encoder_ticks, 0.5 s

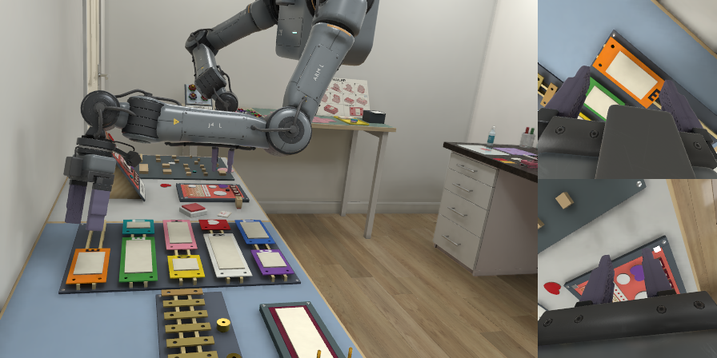R joints 57 43 -110 126 -67 -44 95, 209 -180 881, 0 0 -100, -95 30 0, 38. L joints 19 16 -6 80 1 -91 26, 567 390 927, 13 30 -95, 45 -87 -21, 94. Torso joints 637. Base. Camera 475 1273 1276, -27 -92 -27, -96 25 10
2701,2541,797,3484,1285,1547,3134,38,2268,2234,1976,2960,2061,1011,2347,94,637,0,0,2048

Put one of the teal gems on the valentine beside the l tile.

2747,2839,714,3510,1507,1603,2398,38,2269,2234,1975,2959,2061,1011,2347,94,637,0,0,2048
